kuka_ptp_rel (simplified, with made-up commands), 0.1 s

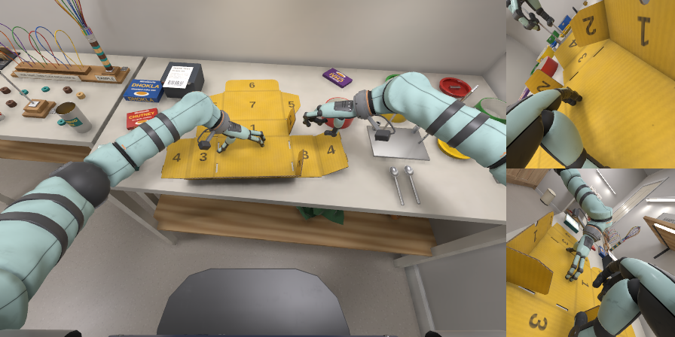R joints 50 60 -47 92 126 -57 -36, 518 -168 105, 8 26 -96, 28 92 27, 26, tips 13 13 91, 13 66 91, 6 37 62. L joints 55 27 -48 71 97 -71 -23, 534 38 -1, 1 0 -100, -19 98 0, 81, tips 13 28 92, 16 -106 92, 3 -109 90. Torso joints 259. Base. Head 0 52. Camera 120 -1 551, 53 0 -85, 0 -100 0

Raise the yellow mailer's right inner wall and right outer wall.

R: PTP_REL {A1 0.03, A2 1.14, A3 0.72, A4 0.08, A5 1.49, A6 -1.15, A7 -0.14}
R: GRIP(25.8)
